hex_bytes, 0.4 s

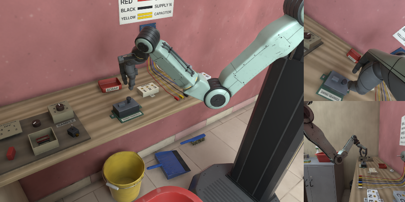R -86 499 837, 0 100 -1, -51 1 86, 16, tips 20 31 149, 20 80 150, 8 52 90, -13 48 80. Base. Camera 651, 2 57 82, 100 -3 0

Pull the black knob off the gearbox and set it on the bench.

7C28578397F57F9896DCB800800800800800800800800800800800800800800800
